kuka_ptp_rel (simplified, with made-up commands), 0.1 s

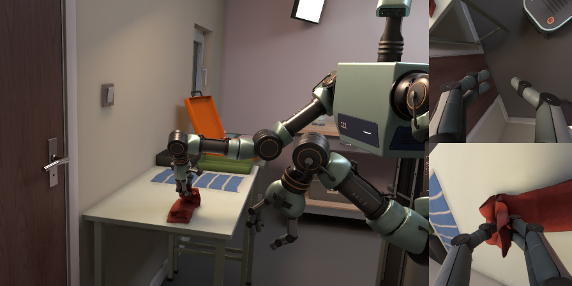R joints 42 7 53 -19 -104 -68, 574 -398 63, -21 -39 -90, 46 77 -44, 0, tips 0 -12 145, 12 4 145, -12 4 145. L joints 6 26 125 47 -106 -21, 447 233 166, 24 -33 -91, -65 65 -40, 36, tips 0 27 145, 12 -26 146, -12 -26 147. Torso joints 727. Base. Camera 706 1040 538, -15 -97 -19, -99 15 5

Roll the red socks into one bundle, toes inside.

R: PTP_REL {A1 0.21, A2 -1.57, A3 -2.76, A4 -3.64, A5 2.86, A6 0.21}
L: GRIP(36.4)
